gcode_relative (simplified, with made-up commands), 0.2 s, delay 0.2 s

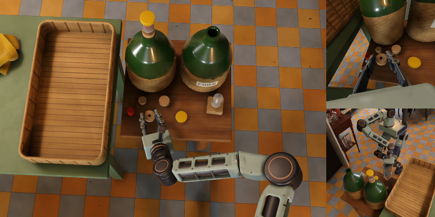R 525 384 86, 71 41 -57, 50 -87 0, 40. Camera 169 233 1432, 28 8 -96, 27 -96 0

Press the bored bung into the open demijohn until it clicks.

G91 G1 X20.1 Y-18.2 Z39.5 A-0.1 B0.1 C-0.9 S29.1
